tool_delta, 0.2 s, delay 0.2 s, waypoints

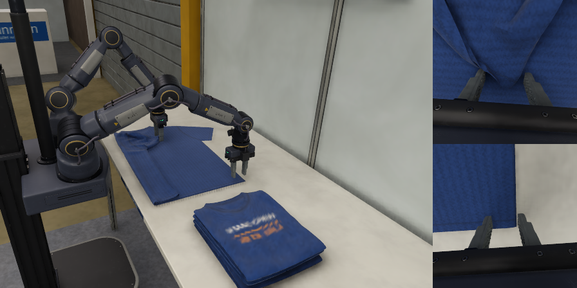R 110 701 1167, 0 100 0, 88 0 48, 40. L -268 716 1533, 0 100 0, -48 0 88, 61. Base. Camera 733, 1 44 90, 100 -3 0

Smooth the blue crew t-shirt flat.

R500500499501499500500 L500500500500500500498 B501500500
